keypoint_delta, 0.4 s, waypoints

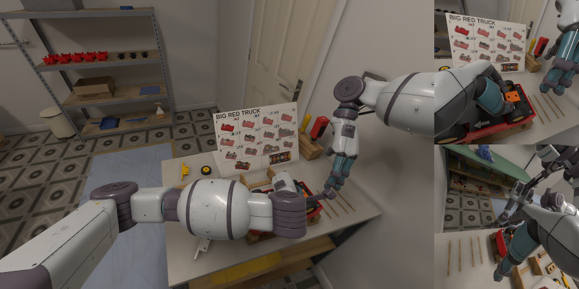R 397 456 404, 0 100 0, -38 0 -92, 119, tips 18 -19 150, 31 140 150, 6 144 153. L 279 534 350, 61 77 17, 26 0 -96, 15, tips 22 -32 153, 23 -81 155, 9 -55 83. Base. Camera 662, 0 66 76, 100 0 0

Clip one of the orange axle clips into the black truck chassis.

Rt500500500i500502500m500500500 L500502500496500514504500485t500499500i500502500m500500500 B500500500
